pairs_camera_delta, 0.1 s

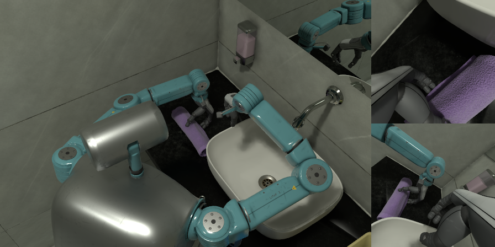R 158 -17 1334, 4 66 75, -16 -73 66, 30, tips 15 24 124, 21 69 125, 4 70 126. L 44 4 1587, -46 76 45, -74 -6 -66, 74, tips 15 -2 125, 21 -92 126, 4 -92 126. Base. Camera 1235, -4 -66 -75

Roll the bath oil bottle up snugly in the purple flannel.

R: position x=+0 y=+0 z=-1 thumb thumb_x=+0 thumb_y=-1 thumb_z=+0 index index_x=+0 index_y=+1 index_z=+0 middle middle_x=+0 middle_y=+0 middle_z=+0 | L: position x=+4 y=-9 z=-6 rotation rx=+3.9 ry=+5.7 rz=-5.3 grip=+14 thumb thumb_x=+0 thumb_y=+8 thumb_z=-1 index index_x=+0 index_y=-5 index_z=-1 middle middle_x=+0 middle_y=-5 middle_z=+0 | base forward=+0 left=+0 turn_left=+0.0
